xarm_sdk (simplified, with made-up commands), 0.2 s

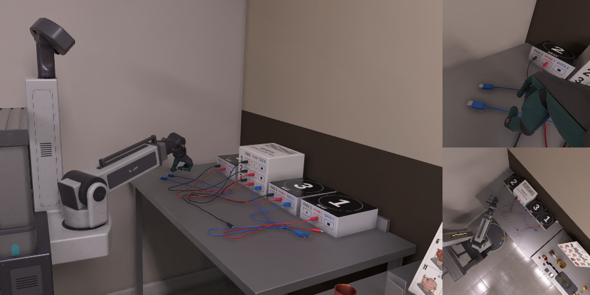R 532 377 61, -21 35 -91, 91 41 -6, 9, tips 18 28 104, 18 67 106, 6 36 87, -9 32 79, -18 32 71. Base. Camera -96 -1541 683, 40 89 -24, 92 -40 3
arm.set_servo_cartesian([532.1, 376.7, 61.1, -176.5, -24.0, 112.7])
arm.set_gripper_position(81)
arm.move_thumb(18.0, 28.0, 104.1)
arm.move_index(17.6, 67.5, 105.6)
arm.move_middle(6.3, 36.3, 86.6)
arm.move_ring(-8.5, 31.6, 78.6)
arm.move_little(-18.4, 32.4, 70.5)
base.move(0.0, 0.0, 0.0)

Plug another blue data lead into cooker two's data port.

arm.set_servo_cartesian([511.5, 398.9, 54.3, -176.0, -23.7, 121.0])
arm.set_gripper_position(84)
arm.move_thumb(17.9, 27.5, 104.1)
arm.move_index(17.5, 67.2, 105.6)
arm.move_middle(6.2, 36.5, 86.7)
arm.move_ring(-8.8, 30.9, 78.1)
arm.move_little(-18.2, 32.5, 70.9)
